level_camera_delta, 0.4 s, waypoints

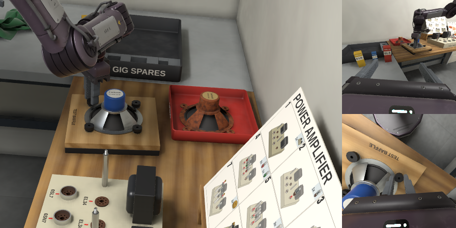R -145 781 1292, 0 100 0, -59 0 81, 24. L -502 678 1590, 93 15 -34, -35 8 -93, 110. Base. Camera 840, 5 53 84, 100 -10 0

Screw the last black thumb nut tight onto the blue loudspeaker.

R500500500500500500515 L500500500500500500500 B500500500
